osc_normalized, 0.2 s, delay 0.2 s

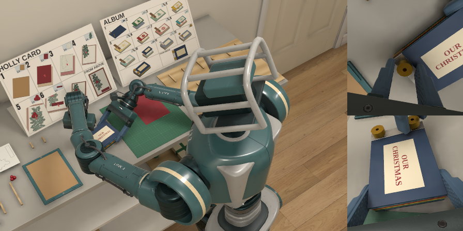R 565 -19 836, 7 80 -59, 100 -8 0, 95. L 604 80 867, 0 0 -100, -84 -54 0, 30. Base. Camera -358 760 2287, 40 -52 -75, -78 -62 1

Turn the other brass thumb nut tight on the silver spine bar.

[0.000, 0.000, 0.000, 0.000, 0.000, 0.000, -0.54, 0.002, -0.002, 0.000, 0.000, 0.000, 0.662, 0.45, 0.000, 0.000, 0.000]
